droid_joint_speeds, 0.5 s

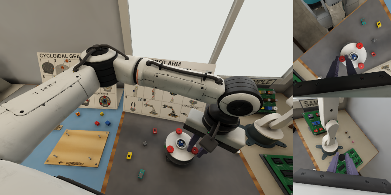R joints 124 76 -120 127 -117 87 74, 455 -422 163, 43 -37 -82, -44 -88 16, 26. L joints 92 -2 -91 94 93 -89 81, 345 -89 93, -1 1 -100, 26 97 0, 24. Torso joints 320. Base. Head 18 44. Camera 148 26 493, 69 22 -69, 31 -95 0

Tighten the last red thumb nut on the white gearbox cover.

[0.00, 0.00, 0.00, 0.00, 0.00, 0.00, 0.00, 1.00, -0.03, 0.00, 0.03, 0.01, -0.03, -0.04, -2.12, 1.00, 0.001, 0.000, 0.000, 0.000, 0.00, 0.00]
